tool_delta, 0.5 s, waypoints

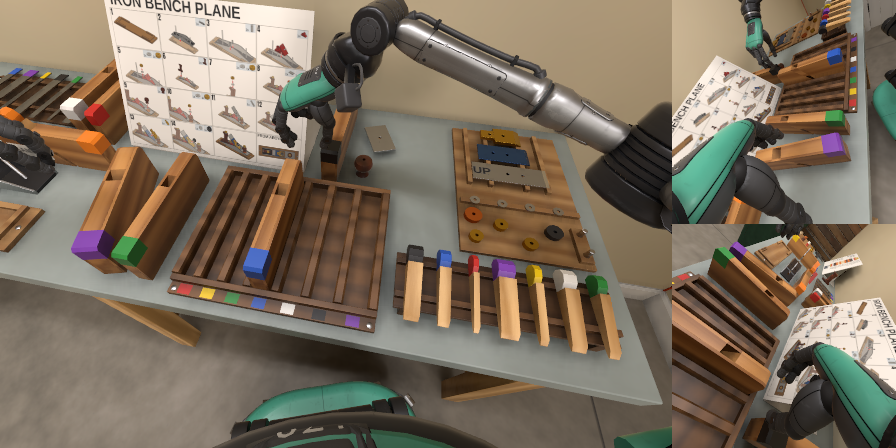R -44 357 417, 3 99 10, -98 1 21, 43, tips 15 18 125, 23 76 126, 7 76 126, -10 40 66, -21 40 59. L -455 307 274, 0 100 0, -88 0 -47, 96, tips 15 12 123, 21 -106 124, 4 -106 125, -13 -107 122, -28 -104 102. Base. Camera 1276, 2 83 56, 100 -2 0

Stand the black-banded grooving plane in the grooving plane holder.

R348467530500487503503t500498500i500501500m500501500l500499500 L500500500
